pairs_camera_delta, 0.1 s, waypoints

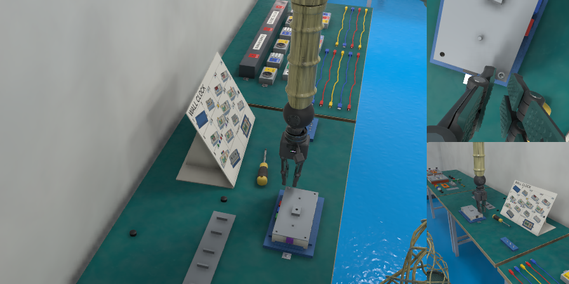R 235 105 1612, -1 81 59, -97 -15 19, 18. Base. Camera 1105, 0 -81 -58

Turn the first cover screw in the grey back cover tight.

position x=-7 y=+2 z=+1 rotation rx=+0.4 ry=-18.9 rz=-14.0 | base forward=+0 left=+0 turn_left=+0.0
